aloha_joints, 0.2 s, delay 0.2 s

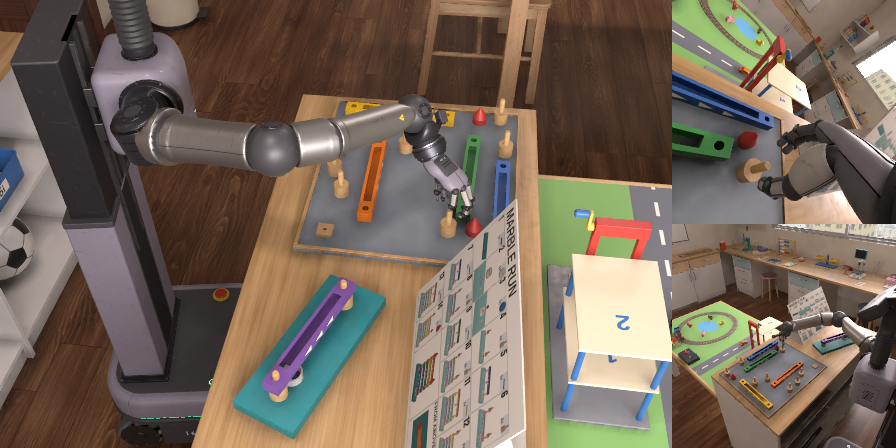R joints 105 33 65 74 -110 -76 92, 638 -202 910, 0 0 -100, 69 -73 0, 43, tips 13 11 105, 20 67 105, 5 67 106, -9 34 56. Torso joints 713. Base. Camera 422 -1283 1961, -1 70 -71, 100 -3 -3
[1.838, 0.569, 1.131, 1.285, -1.926, -1.331, 1.600, 0.54, 0.013, 0.011, 0.105, 0.020, 0.067, 0.105, 0.005, 0.067, 0.106, -0.009, 0.034, 0.056, 0.713, 0.000, 0.000, 0.000]

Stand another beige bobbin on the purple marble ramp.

[1.821, 0.570, 1.119, 1.291, -1.938, -1.313, 1.619, 0.54, 0.013, 0.011, 0.105, 0.020, 0.067, 0.105, 0.005, 0.067, 0.106, -0.009, 0.034, 0.056, 0.713, 0.000, 0.000, 0.000]
